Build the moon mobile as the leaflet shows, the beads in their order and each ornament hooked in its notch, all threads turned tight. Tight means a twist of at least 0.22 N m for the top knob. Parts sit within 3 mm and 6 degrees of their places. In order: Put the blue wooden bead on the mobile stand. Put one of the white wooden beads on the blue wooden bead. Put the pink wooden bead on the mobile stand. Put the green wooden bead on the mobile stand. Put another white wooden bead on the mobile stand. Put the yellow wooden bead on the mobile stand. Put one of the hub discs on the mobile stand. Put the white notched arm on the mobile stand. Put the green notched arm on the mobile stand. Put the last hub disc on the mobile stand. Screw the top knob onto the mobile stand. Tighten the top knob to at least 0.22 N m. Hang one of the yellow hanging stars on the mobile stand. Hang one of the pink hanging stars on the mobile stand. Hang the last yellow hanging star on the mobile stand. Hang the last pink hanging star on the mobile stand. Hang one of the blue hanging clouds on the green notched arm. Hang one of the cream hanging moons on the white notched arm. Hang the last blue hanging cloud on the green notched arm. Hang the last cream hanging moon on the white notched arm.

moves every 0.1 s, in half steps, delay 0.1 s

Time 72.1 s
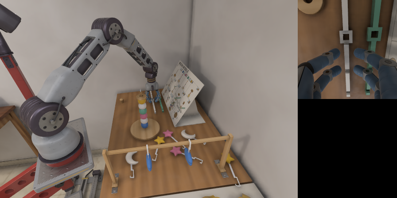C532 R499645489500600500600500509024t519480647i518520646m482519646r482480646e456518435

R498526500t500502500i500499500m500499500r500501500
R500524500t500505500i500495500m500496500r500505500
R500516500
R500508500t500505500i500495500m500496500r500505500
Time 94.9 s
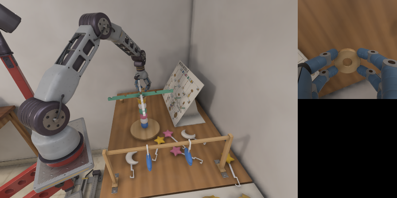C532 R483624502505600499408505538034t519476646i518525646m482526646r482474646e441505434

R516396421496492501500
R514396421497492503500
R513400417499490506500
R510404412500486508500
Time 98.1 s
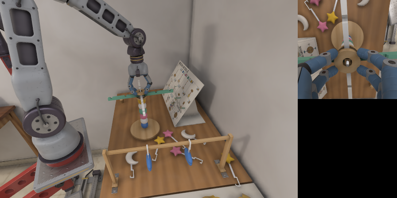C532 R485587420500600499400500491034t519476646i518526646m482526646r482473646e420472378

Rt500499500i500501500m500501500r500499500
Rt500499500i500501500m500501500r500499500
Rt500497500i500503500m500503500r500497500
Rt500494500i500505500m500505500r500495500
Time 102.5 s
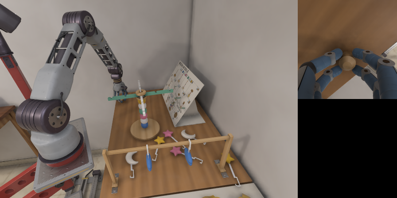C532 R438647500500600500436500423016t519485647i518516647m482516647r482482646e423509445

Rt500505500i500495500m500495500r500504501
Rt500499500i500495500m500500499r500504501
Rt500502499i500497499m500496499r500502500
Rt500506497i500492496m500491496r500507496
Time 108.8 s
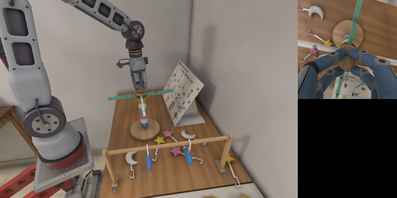C532 R485580420501600499474501596003t519491645i518509645m482513646r482486646e416471375

R500500498502620500500
R500500498502620498500
R499500496500618498500
R499500496500618500500
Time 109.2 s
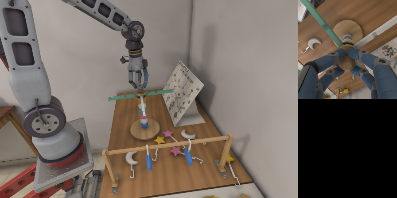C532 R485580421501600499556500583003t519491645i518509645m482513646r482486646e417471375

R499500496502620500500
R499502496502620498500
R497502497500620498500
R498500498500618500500
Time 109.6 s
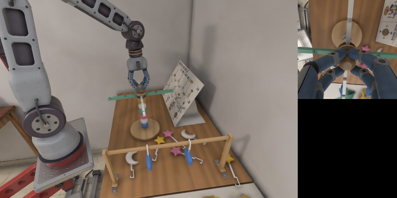C532 R485581421501600499599499512003t519491645i518509645m482513646r482487646e416471375

R497500497502618500500
R497502497502620500500
R497502497500620500500
R498502498500620500500
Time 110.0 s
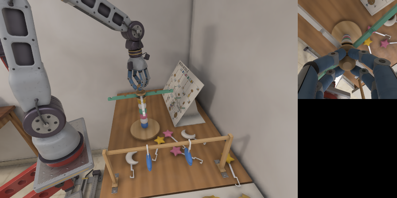C532 R485581420501600499567499425003t519491645i518509645m482512646r482487646e417471375

R496500499502618498500
R496500499502618498500
R498502498502620500500r500512495
R498502498502620500500t499504498i500494497m500491496r500508497
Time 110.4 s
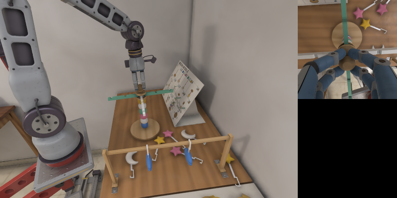C532 R485581420502600499488499401003t519490645i518509645m482512646r482486646e416471375

R498500498500612500500t499496500i500503500m500500499r500500499
R498500500500572500500t499491501i500510501m500507500r500495501
Rt499491501i500512502m500508501r500495501
Rt500492501i500511502m500508501r500494501
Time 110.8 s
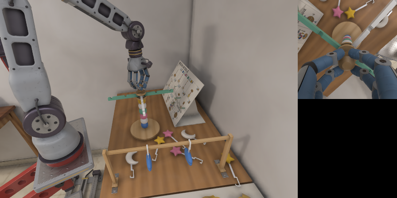C532 R485581420501600499432500427009t519486646i518511645m482514646r482484646e416471375

Ri500505501m500504501r500497501
R500500500500492500500t500499500i500501500m500501500r500499500
R500500500500454500500t500501500i500499500m500499500
R500500500498410500500
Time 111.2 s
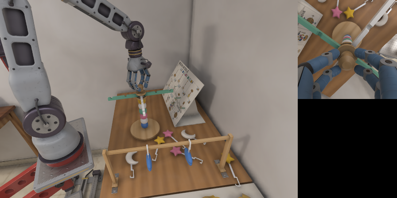C532 R485581420501600499432500427026t518479647i518521647m482521647r482480647e416471375

R500500500498388500500
R500500500498384502500
R500500500498384502500
R500502500498382500500
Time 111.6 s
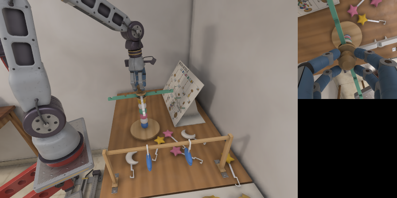C532 R485581420501600499497499400024t518480647i518520647m482520647r482480647e416471375

R500500500500382500500
R500500500500382502500
R502500500498384502500
R500500500498384500500
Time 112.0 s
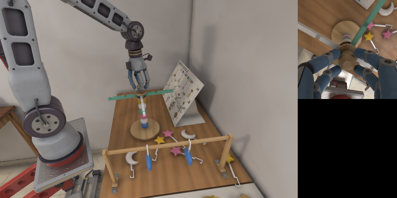C532 R485581420501600499573499432024t518480647i518520647m482520647r482480647e416471375

R500500500498382500500
R500500500498382502500
R500500500498384502500
R500500500498384500500
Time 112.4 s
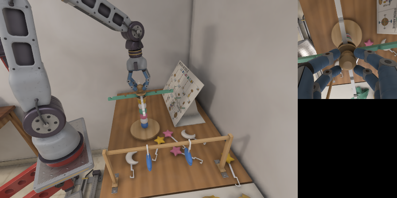C532 R485581420501600499600499509024t518480647i518520647m482520647r482480647e417471375

R500500500498382500500
R500500500498382502500
R500500500498384502500
R502500500498384502500
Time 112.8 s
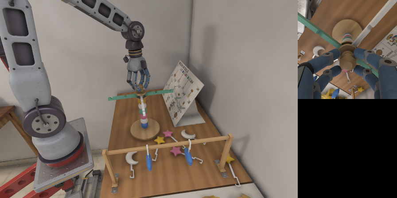C532 R485581420501600499560501580024t518480647i518520647m482520647r482480647e417471375

R500500500498382502500
R500500500500382502500
R500500500500382500500
R500500500498384500500
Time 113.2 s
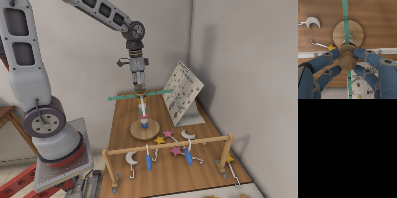C532 R485581420500600499480501598024t518480647i518520647m482520647r482480647e417471375

R500500500498384500500
R500500500498382500500
R500500500498382500500
R500500500498384502500t500502500i500498500m500498500r500502500
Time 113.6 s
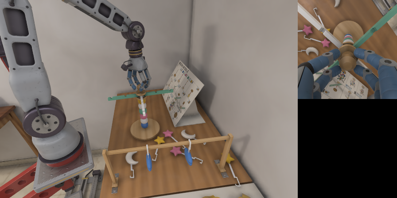C532 R485581420501600498414502550024t518480647i518520647m482520647r482480647e417471375

R500500500498384502500t500505500i500495500m500495500r500505500
R500500500498390500500i500495500m500495500
R500500500500430500500t500505500i500495500m500494500r500505500
R500500500500472500500t500505500i500495500m500494500r500505500
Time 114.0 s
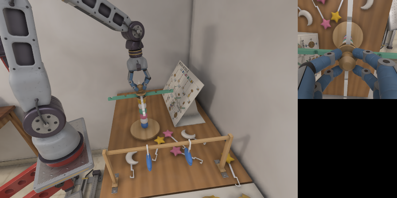C532 R485581420501600498404501471017t518484647i518516647m482516647r482483647e417471375

Rt500505500i500495500m500500499r500500499
Rt500499500i500497500
R500500500500508500500t500504498i500494497m500492497r500507497
R500500500500548500500t500507496i500490495m500487495r500513496
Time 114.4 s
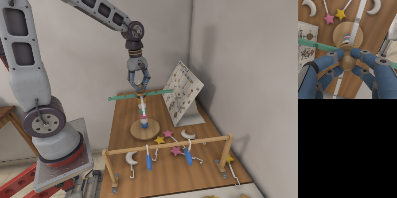C532 R485581420502600498409501459010t518487647i518513647m482515647r482484646e417471375

R500500500502590500500t500508497m500487496
R502500500502612500500
R502500500502616500500t500507497i500490496m500487495r500511496
R500500500500618498500t500507497i500488495m500485494r500513495
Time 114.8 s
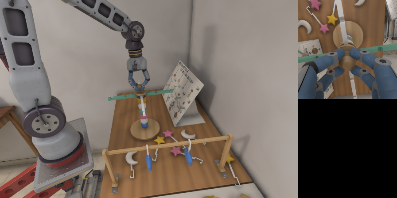C532 R485581420501600499401501511006t519489646i518511646m482513646r482487646e417471375

R500500500500618498500t499508496i500487494m500484493r500514494
R502500500502618498500i500487494
R502500500502618500500t499507497m500484494
R502500500502618500500
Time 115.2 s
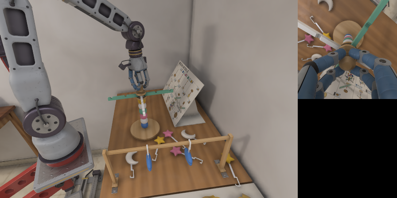C532 R485581420501600498442502582004t519491645i518511646m482513646r482487646e417471376

R502500500502618500500
R502500498502616498500
R502500498500616498500
R502500498500618500500
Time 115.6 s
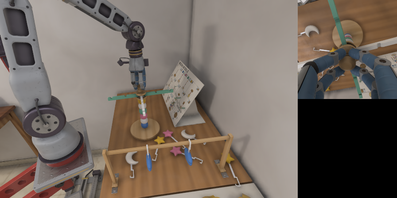C532 R485581420501600499522501597004t519491645i518511646m482513646r482487646e417471375

R502500498502618500500
R502500498502618498500
R500500498502618498500
R500500498502616498500
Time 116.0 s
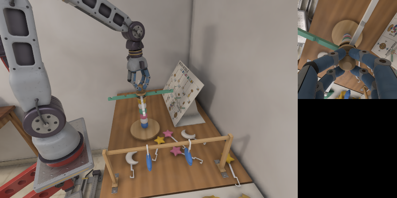C532 R485581421501600499588500548004t519490645i518510646m482512646r482487646e417471376

R500500498502616500500
R500500498500618500500
R500500498500618500500
R500500498502618498500
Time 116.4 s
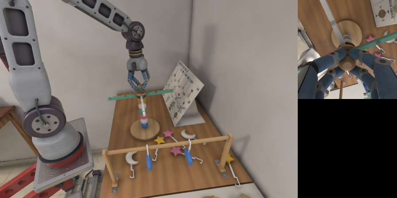C532 R485581421501600499590499457004t519490645i518510646m482512646r482487646e417471376

R500500498502618498500
R500500498502616498500
R500500498502616500500
R500500498502618498500
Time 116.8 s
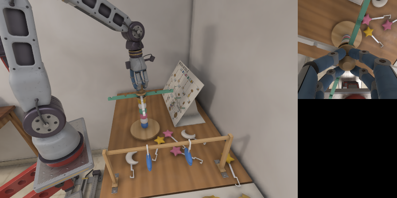C532 R485581420501600499528499404004t519490645i518510646m482512646r482487646e417471375

R500500500500618498500
R500500500500618498500t499503498i500493496m500491495r500510496
R500502500502610500500t499496500i500503499m500500498r500500499
R500502500502570500500t499491501i500509501m500507500r500494500
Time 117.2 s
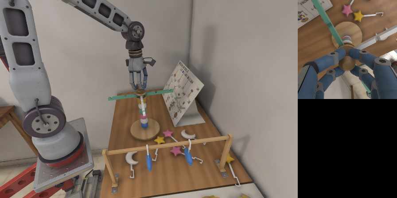C532 R485581420501600498447499415005t519490645i518510645m482512646r482487646e417471375

R500500500500528500500t499490502i500510502m500508501r500493501
Rt499491502i500509502m500508501r500493501
Rt500497501m500504501
Ri500501500m500501500r500499500
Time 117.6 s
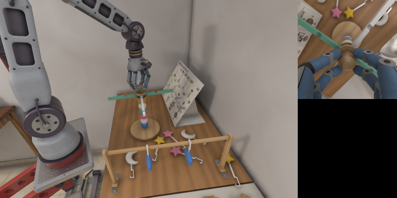C532 R485581420501600499430500429023t518480647i518519647m482519647r482481646e417471375

Rt500501500m500499500
Rr500501500
R500500502i500499500
hold
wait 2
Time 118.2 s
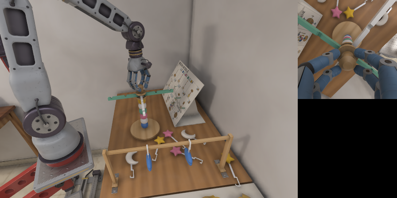C532 R485581420501600499430500428024t518480647i518520647m482520647r482480646e417471376

R500500500500454500500
R500500500498406500500
R500500500498384500500
R500500500498382500500
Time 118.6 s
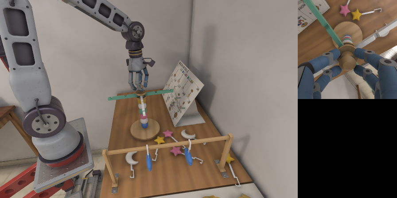C532 R485581420501600498466499406024t518480647i518520647m482520647r482480646e417471376

R500500498500382502500
R500500500498384502500
R500500500498384500500
R498500500498382500500
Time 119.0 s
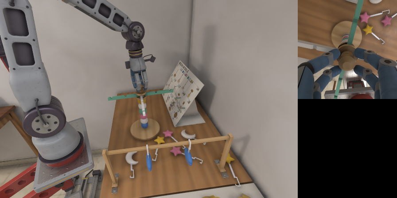C532 R485581421501600499556498417024t518480647i518520647m482520647r482480646e417471376

R500500500498382502500
R500500500498384502500
R500500500500384502500
R500500500500382502500
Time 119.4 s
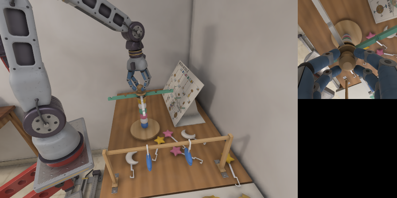C532 R485581420501600499597499477024t518480647i518520647m482520647r482480646e417471376

R502500500498382500500
R500500500498382500500
R500500500498384500500
R500500500498384502500
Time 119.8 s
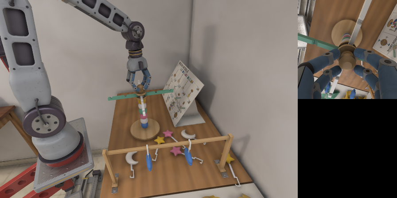C532 R485581420501600499582500558024t518480647i518520647m482520647r482480646e417471375

R500500500498382502500
R500500500498382502500
R500500500498384500500
R500500500498384500500
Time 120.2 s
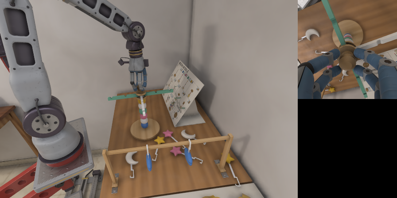C532 R485581420501600499501501600024t518480647i518520647m482520647r482480646e417471376

R500500500498382500500
R500500500498382502500
R500500500498382502500
R500500500498384502500
